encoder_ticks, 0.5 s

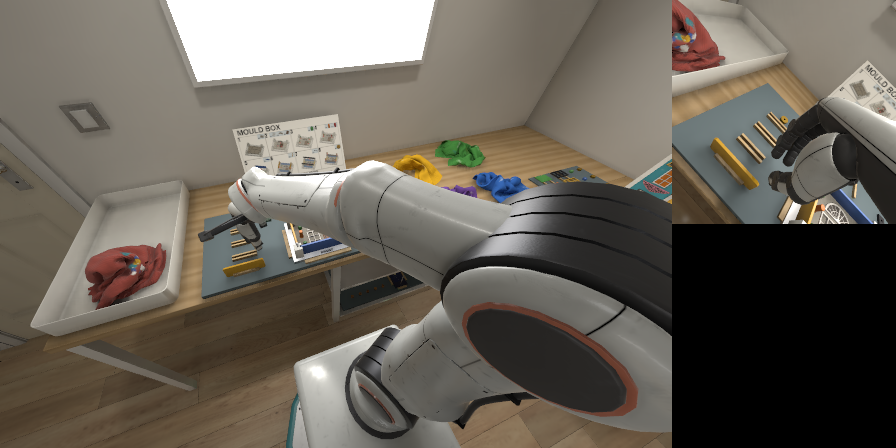R joints -26 -11 129 -22 30 13, 501 210 131, 1 0 -100, 96 27 1, 18, tips 21 47 177, 34 86 178, 9 86 178, -14 57 94, -31 55 84. Torso joints 403. Base. Camera 15 130 669, 64 -23 -73, -34 -94 0
1755,1920,3516,1802,2387,2195,18,21,47,177,34,86,178,9,86,178,-14,57,94,-31,55,84,403,0,0,2048

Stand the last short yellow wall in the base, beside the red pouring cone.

1635,1958,3510,1485,2508,2659,18,21,47,177,34,86,178,9,86,178,-14,57,94,-30,55,84,403,0,0,2048
